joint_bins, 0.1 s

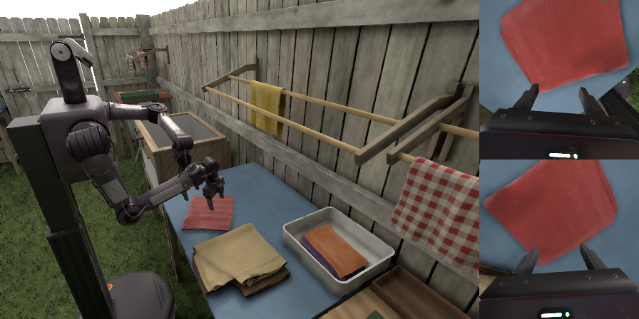R joints 8 -4 -4 100 0 -100 -118, 512 -168 102, 13 7 -99, 83 53 15, 80. L joints 81 3 -104 86 -78 -16 116, 434 -36 102, 14 6 -99, -83 -53 -15, 78. Torso joints 810. Base. Camera 142 -1091 811, 43 79 -44, 88 -48 -1

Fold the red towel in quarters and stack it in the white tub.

132 127 129 120 124 128 121 185 128 126 125 124 133 134 136 192 130 128 128 128
